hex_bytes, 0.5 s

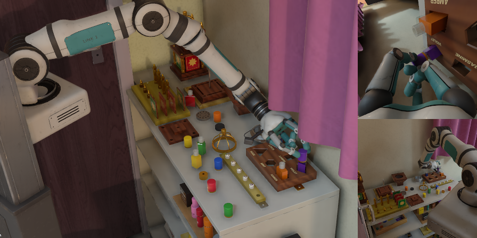R 274 1031 1329, 55 47 -69, 66 27 70, 19, tips 0 -14 144, -21 7 87, -10 -14 112, -12 19 150, -39 -13 146. Base. Camera 1115, -4 55 83, 100 8 0

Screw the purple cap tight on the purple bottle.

8028237FFABC8F1978F85800800800800800800800800800800800800800800800800800800
